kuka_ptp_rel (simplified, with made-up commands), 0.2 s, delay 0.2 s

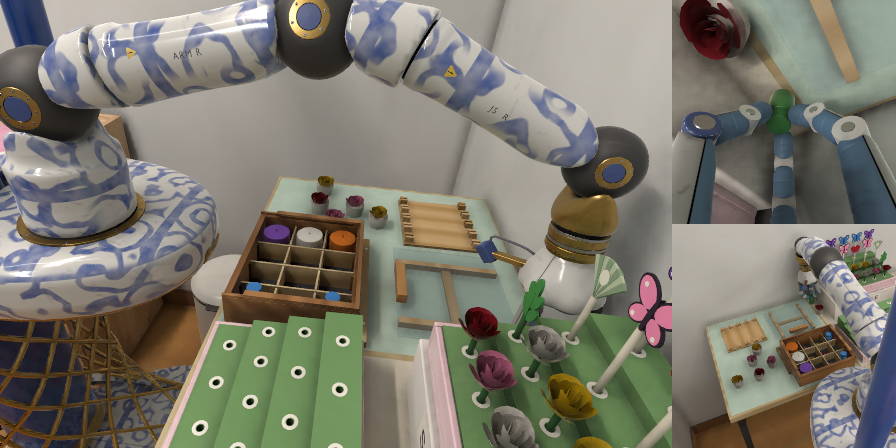R joints -5 67 -25 48 17 65 -39, 700 -92 848, 4 -14 -99, 89 45 -3, 19, tips 0 -21 147, 11 6 147, -16 9 147. Torso joints 524. Base. Camera 441 -452 1247, -3 83 -55, 99 9 8

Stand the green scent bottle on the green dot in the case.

PTP_REL {A1 -0.17, A2 -2.63, A3 -0.17, A4 0.24, A5 -0.62, A6 2.31, A7 -0.11}
GRIP(1.1)
SET_thumb({thumb_x 0.0, thumb_y 0.9, thumb_z -0.2})
SET_index({index_x -2.1, index_y -0.9, index_z -0.5})
SET_middle({middle_x 2.5, middle_y -0.9, middle_z -1.3})
